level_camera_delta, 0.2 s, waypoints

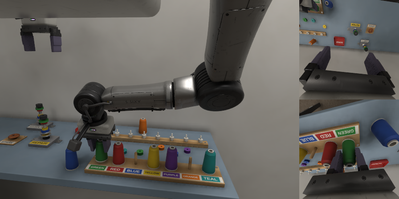R -150 305 527, 3 97 26, -99 0 12, 33. L -365 10 653, 0 100 0, -98 0 20, 94. Base. Camera 378, 1 27 96, 100 -2 0

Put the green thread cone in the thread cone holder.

R500506500500500500494 L500500500 B500500500
